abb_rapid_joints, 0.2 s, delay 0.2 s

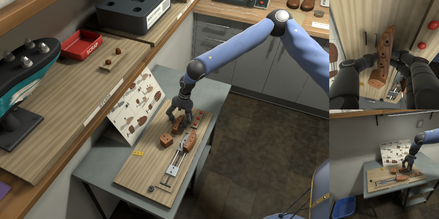R joints 117 32 -123 96 -57 20 -30, 861 -157 66, 10 18 -98, -99 -7 -12, 27, tips 0 -25 176, 15 25 178, -15 25 178. Torso joints 552. Base. Camera 536 659 1150, 29 -60 -74, -91 -41 -3
MoveAbsJ [116.8,32.3,-123.3,95.8,-56.9,19.6,-29.6], vmax, fine, tool0;
g_MoveTo 27.5;
Set_thumb [0.0,-25.0,176.1];
Set_index [15.2,25.4,177.5];
Set_middle [-15.2,24.6,178.0];
Set_torso [552.1];
Set_base [0.0,0.0,0.0];

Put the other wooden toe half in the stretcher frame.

MoveAbsJ [120.3,31.0,-120.0,101.5,-59.1,19.5,-19.3], vmax, fine, tool0;
g_MoveTo 12.8;
Set_thumb [0.0,-8.1,169.3];
Set_index [15.2,12.1,173.8];
Set_middle [-15.2,10.4,173.1];
Set_torso [553.0];
Set_base [-0.1,0.1,0.0];
